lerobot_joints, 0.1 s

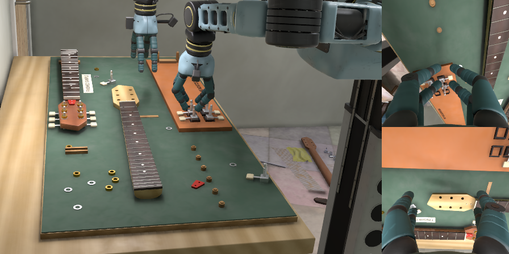R joints 82 49 -80 93 -95 94 129, 514 -234 124, 0 0 -100, -9 100 0, 112, tips 19 -66 131, 19 66 131, -19 66 131, -19 -66 131. L joints 99 33 -104 110 -84 69 64, 421 43 108, 1 -17 -98, 98 -19 4, 15, tips 19 15 131, 19 -15 131, -19 -15 131, -19 15 131. Torso joints 723. Base. Camera 658 1246 574, -18 -90 -40, -98 17 7
{"right_j1.pos": 82.0, "right_j2.pos": 48.6, "right_j3.pos": -80.1, "right_j4.pos": 93.0, "right_j5.pos": -95.3, "right_j6.pos": 94.0, "right_j7.pos": 128.5, "right_grip.pos": 100, "right_thumb_x.pos": 18.6, "right_thumb_y.pos": -65.9, "right_thumb_z.pos": 131.1, "right_index_x.pos": 18.6, "right_index_y.pos": 65.7, "right_index_z.pos": 131.2, "right_middle_x.pos": -18.6, "right_middle_y.pos": 65.7, "right_middle_z.pos": 131.2, "right_ring_x.pos": -18.6, "right_ring_y.pos": -65.8, "right_ring_z.pos": 131.2, "left_j1.pos": 99.1, "left_j2.pos": 33.3, "left_j3.pos": -104.1, "left_j4.pos": 110.3, "left_j5.pos": -84.0, "left_j6.pos": 69.0, "left_j7.pos": 63.8, "left_grip.pos": 13, "left_thumb_x.pos": 18.6, "left_thumb_y.pos": 15.4, "left_thumb_z.pos": 131.1, "left_index_x.pos": 18.6, "left_index_y.pos": -15.3, "left_index_z.pos": 131.4, "left_middle_x.pos": -18.6, "left_middle_y.pos": -14.7, "left_middle_z.pos": 131.3, "left_ring_x.pos": -18.6, "left_ring_y.pos": 15.1, "left_ring_z.pos": 131.4, "t1.pos": 722.9, "forward.pos": 0.0, "left.pos": 0.0, "turn_left.pos": 0.0}

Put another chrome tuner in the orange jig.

{"right_j1.pos": 81.9, "right_j2.pos": 48.8, "right_j3.pos": -80.1, "right_j4.pos": 93.2, "right_j5.pos": -95.3, "right_j6.pos": 94.0, "right_j7.pos": 128.6, "right_grip.pos": 100, "right_thumb_x.pos": 18.6, "right_thumb_y.pos": -65.8, "right_thumb_z.pos": 131.2, "right_index_x.pos": 18.6, "right_index_y.pos": 65.7, "right_index_z.pos": 131.2, "right_middle_x.pos": -18.6, "right_middle_y.pos": 65.7, "right_middle_z.pos": 131.2, "right_ring_x.pos": -18.6, "right_ring_y.pos": -65.7, "right_ring_z.pos": 131.2, "left_j1.pos": 99.2, "left_j2.pos": 33.2, "left_j3.pos": -104.1, "left_j4.pos": 110.3, "left_j5.pos": -84.1, "left_j6.pos": 69.0, "left_j7.pos": 64.0, "left_grip.pos": 13, "left_thumb_x.pos": 18.6, "left_thumb_y.pos": 15.0, "left_thumb_z.pos": 131.9, "left_index_x.pos": 18.6, "left_index_y.pos": -15.4, "left_index_z.pos": 131.4, "left_middle_x.pos": -18.6, "left_middle_y.pos": -14.6, "left_middle_z.pos": 131.4, "left_ring_x.pos": -18.6, "left_ring_y.pos": 15.0, "left_ring_z.pos": 131.5, "t1.pos": 722.9, "forward.pos": 3.7, "left.pos": 0.7, "turn_left.pos": 3.0}
